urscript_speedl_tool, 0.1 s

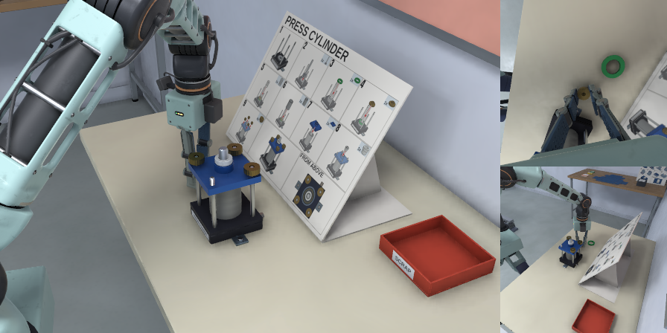R -108 641 987, -1 100 0, 47 0 88, 26. Base. Camera 1474, -1 54 84, 100 1 0

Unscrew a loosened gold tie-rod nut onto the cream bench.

speedl(in_tool([0.000, 0.001, 0.034, 0.00, 0.00, 0.08]), a=5)
rq_move(254)
set_base([0.000, 0.000, 0.00])
